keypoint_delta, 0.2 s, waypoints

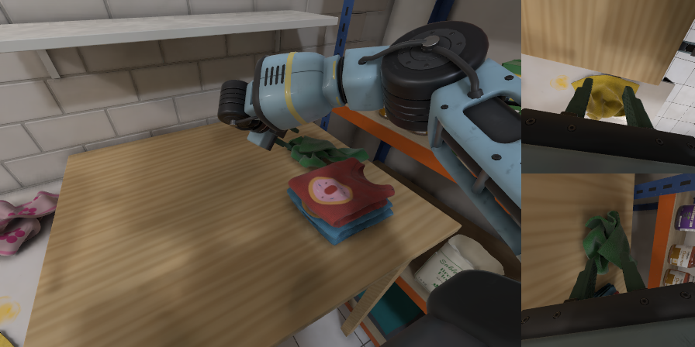R 79 321 534, 61 64 46, 45 -76 46, 35. L -319 271 95, 0 100 0, 46 1 -89, 45. Base. Head -26 40. Camera 1251, 0 64 77, 100 0 0

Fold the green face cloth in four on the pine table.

R496510504513492500515488489 L500500500 B500500500
